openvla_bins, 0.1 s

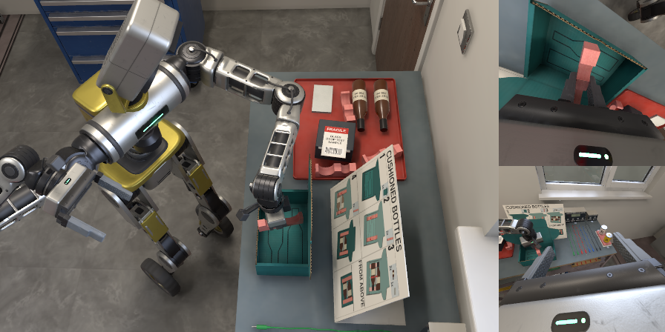R -276 98 1023, 87 49 10, -26 61 -75, 110. L 81 155 1429, 18 49 85, -18 -84 51, 21. Base. Camera 1438, -7 -52 -85

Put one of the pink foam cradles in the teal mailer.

128 128 128 128 128 128 255 128 144 121 129 135 139 44 128 128 128
